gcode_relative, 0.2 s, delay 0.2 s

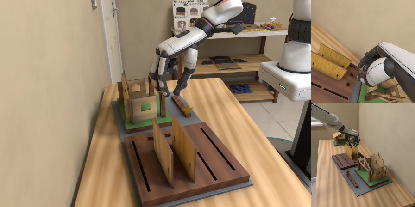R 709 323 208, 17 9 -98, 98 12 18, 16, tips 21 48 176, 34 85 178, 9 85 178, -14 57 94, -31 55 85. Base. Camera 832 994 533, -10 -87 -48, -99 13 -4

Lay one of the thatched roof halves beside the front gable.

G91 G1 X-2.1 Y36.0 Z-6.6 A3.2 B1.1 C0.1 S16.2
